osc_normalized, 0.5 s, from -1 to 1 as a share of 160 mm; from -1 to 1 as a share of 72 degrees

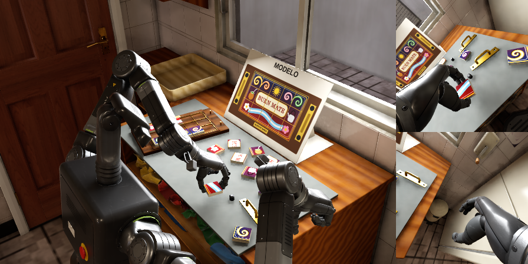R 412 -382 1035, 0 0 -100, 98 -20 0, 58, tips 15 10 125, 24 83 125, 7 83 126, -10 40 66, -22 39 60. L 367 -35 947, 0 0 -100, -97 26 0, 43, tips 15 -17 125, 23 -76 125, 7 -76 126, -10 -40 62, -21 -39 56. Base. Camera -189 -882 1811, 44 72 -54, 83 -56 -7

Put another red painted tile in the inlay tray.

[0.002, 0.004, 0.001, 0.000, 0.000, 0.000, -0.21, 0.000, 0.000, 0.000, 0.000, 0.000, 0.000, 0.000, 0.000, 0.000, 0.000, 0.000, 0.000, 0.000, 0.000, 0.000, 0.301, 0.724, 0.071, 0.037, 0.013, -0.316, 0.40, 0.000, 0.000, 0.000, 0.000, 0.000, 0.000, -0.005, -0.007, -0.004, 0.001, -0.005, -0.020, -0.005, -0.006, -0.016, 0.000, 0.000, 0.000]
